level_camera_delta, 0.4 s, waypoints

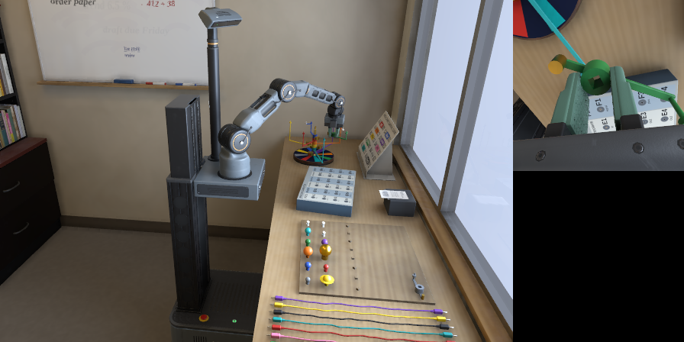R 410 683 2052, 6 98 17, 95 0 -32, 24. Base. Camera 896, 0 40 92, 100 -1 0

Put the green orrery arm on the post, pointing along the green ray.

R435477651502482499477 B500500500
